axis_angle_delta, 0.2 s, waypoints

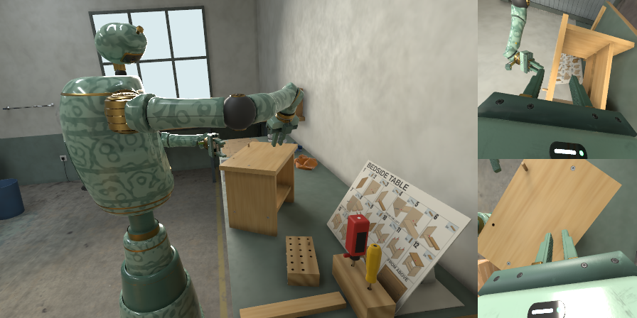R 554 -144 1153, -1 46 -89, 100 5 1, 19. L 397 87 1090, 18 -98 0, 0 0 -100, 50. Base. Camera 73 -1051 1443, 31 89 -32, 93 -35 -7

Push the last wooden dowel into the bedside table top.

right position: 1.6 -10.0 -3.4; rotation: 0.03 -0.02 -1.00 16.9
left position: -0.1 -0.1 0.1; rotation: 0.67 0.00 -0.74 0.2
base: 0.0 0.0 0.0
